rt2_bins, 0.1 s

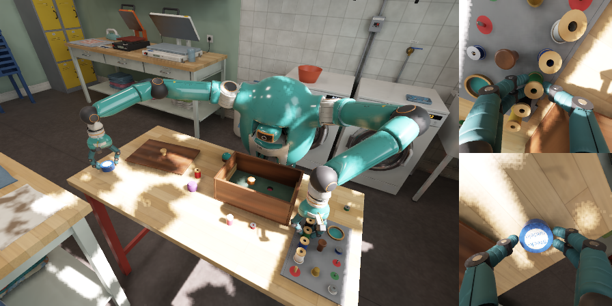R 524 -632 32, 1 -1 -100, 75 -66 1, 55, tips 0 -36 146, 12 36 147, -12 36 147. L 521 242 36, -1 3 -100, 32 -95 -3, 18, tips 0 18 145, 12 -18 146, -12 -17 146. Base. Camera 1053 167 679, -75 -30 -58, -39 92 3

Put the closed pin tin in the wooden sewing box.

0 128 128 128 128 128 128 161 128 130 128 128 126 128 128 127 128 128 128 128 128 128 128 214 128 130 128 128 126 128 128 126 128 128 128 128
